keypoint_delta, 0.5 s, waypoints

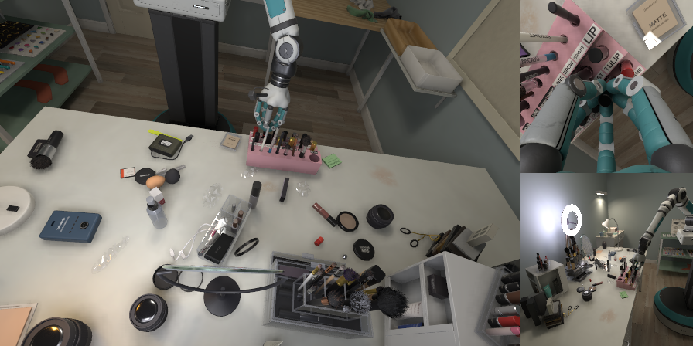R 106 565 625, -10 96 -24, 30 26 92, 13, tips 0 -12 146, 12 -3 146, 9 12 147, -9 12 146, -13 -4 146. Base. Camera 661, 12 80 59, 99 -14 0

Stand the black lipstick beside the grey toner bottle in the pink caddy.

R500512500504504512496497489t500507497i486503492m487488490r511486490l514508491 B500500500
